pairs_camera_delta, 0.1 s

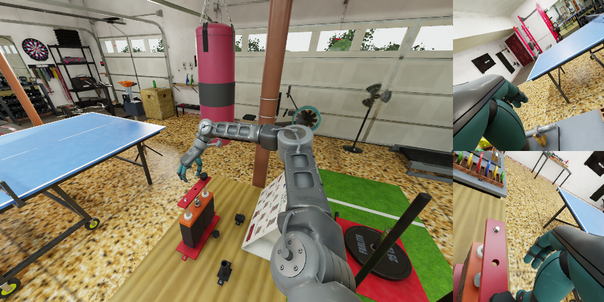R -150 111 746, 0 87 50, -82 29 -50, 43, tips 14 24 123, 24 82 125, 7 82 126, -10 40 66. L -367 578 -130, -39 78 49, 92 38 12, 96, tips 15 12 123, 21 -106 124, 4 -106 125, -13 -107 122. Base. Head -85 30. Camera 803, 0 -87 -50

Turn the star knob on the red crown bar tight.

R: position x=+14 y=-4 z=+8 rotation rx=+0.1 ry=-0.1 rz=-0.1 grip=+10 thumb thumb_x=-5 thumb_y=-11 thumb_z=+1 index index_x=+0 index_y=+0 index_z=+0 middle middle_x=+0 middle_y=+0 middle_z=+0 ring ring_x=+0 ring_y=+0 ring_z=-1 | L: position x=+1 y=+0 z=+0 | base forward=+0 left=+0 turn_left=+0.0 | head pan=+0.2 tilt=+0.1
